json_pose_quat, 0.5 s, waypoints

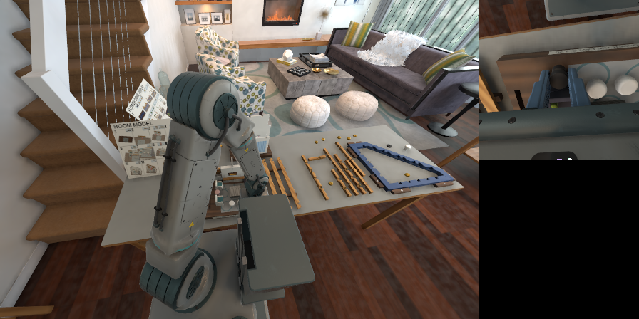R -184 -244 51, 0 0 -100, 100 -2 0, 22. Base. Head -97 49. Camera -86 72 741, -8 -66 -75, -99 12 0
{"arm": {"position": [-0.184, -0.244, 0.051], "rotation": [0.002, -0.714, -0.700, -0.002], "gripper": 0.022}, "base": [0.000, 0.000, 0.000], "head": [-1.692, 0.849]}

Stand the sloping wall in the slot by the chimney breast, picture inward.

{"arm": {"position": [-0.184, -0.243, 0.063], "gripper": 0.045}, "head": [-1.691, 0.849]}
